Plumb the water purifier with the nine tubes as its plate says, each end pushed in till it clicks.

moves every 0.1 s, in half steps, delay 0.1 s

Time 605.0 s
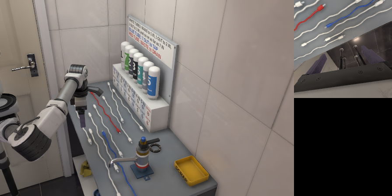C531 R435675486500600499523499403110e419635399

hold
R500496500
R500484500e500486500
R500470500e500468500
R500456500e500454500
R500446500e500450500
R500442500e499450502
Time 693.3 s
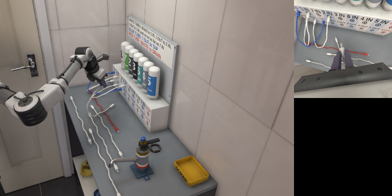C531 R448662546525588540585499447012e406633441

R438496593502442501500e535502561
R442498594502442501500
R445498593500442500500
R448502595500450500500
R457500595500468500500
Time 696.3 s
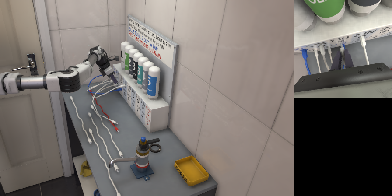C531 R460687601542588521544500410012e421634499

R522500510
R525500512501500498500e499496517
R531502515503498495500
R529502514
R533502515
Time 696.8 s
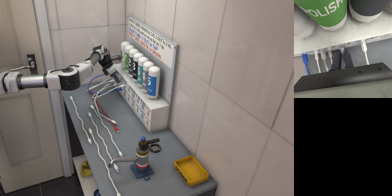C531 R463687602541589520545499410012e420633502

hold
hold
R518502509
R509502504504500495500
R502502501
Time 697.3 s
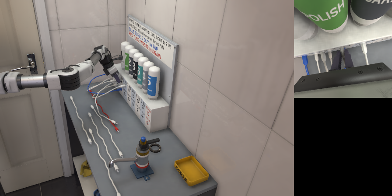C531 R464687602541589520545499411012e420634503

R495502497504500497500
hold
R495500497
hold
hold
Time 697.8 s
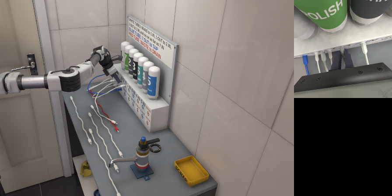C531 R464687602543588522545500411012e421634501

hold
R495500497497500501511
hold
hold
hold
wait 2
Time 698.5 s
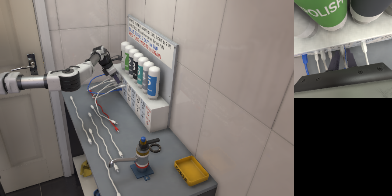C531 R463687602542588521545499411023e420634501

R498498499
R495490497
R488478483502506501500
R483462461502516501500e502470472
R485454429500530500500e501462452
R489456397500542500500e500464436
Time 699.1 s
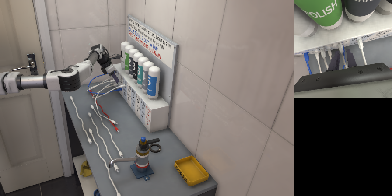C531 R461683598543588519541500409023e421631498

R497472375499550502500e497476419
R504482365499554502500e494480420
R507492364499556502500e490488418
R510500363500556500500e488496419
R511512364499554502500e485498424
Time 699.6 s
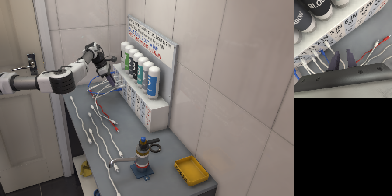C531 R461676569547588500500500400023e420625479

R512528366499554502500e483508428
R510548376497554501500e484520435
R508572391499554502500e488536450
R505586420500548500500e494542475
R503590451500540500500
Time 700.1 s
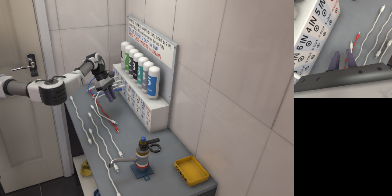C531 R463684537542589479455500411023e416628462

R501572479498526499500
R499544493
R499522497500504500500
hold
hold
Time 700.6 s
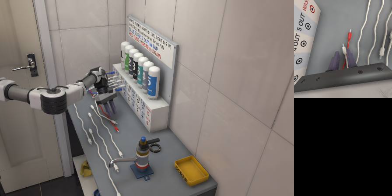C531 R464700530536588471437500422023e416637461

hold
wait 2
R504502495500498500495
R509506491500496500500
R513516486
R516526485500496500500
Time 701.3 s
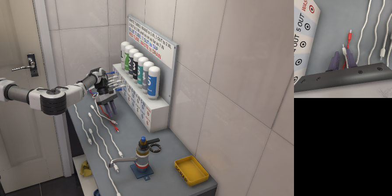C531 R465701529537589472439500421018e415638460

R511536490
R504538495
R500530500
R500518500
R500510500
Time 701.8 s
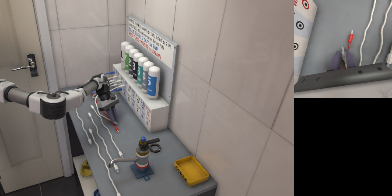C531 R467708527537588472440500420018e415642459

hold
R503500504
R506498507e504494511
R507500512e505494513
R507500512
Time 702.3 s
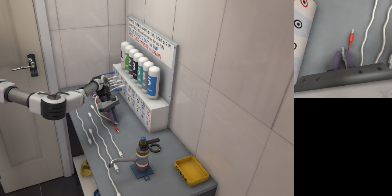C531 R467709528537589472440500420018e415642460

R508502511
R507500508
R504502506
R499506502
R497510501
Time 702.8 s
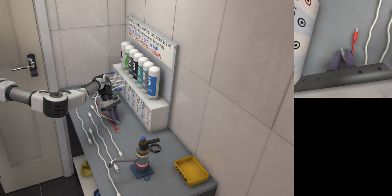C531 R469710530537589472440500420018e416642463

R496512500
R496508503
hold
hold
R500502500499500502482
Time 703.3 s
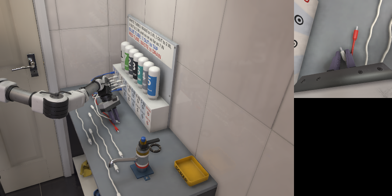C531 R468711530537588472440500420018e416643463

hold
hold
hold
hold
hold
hold
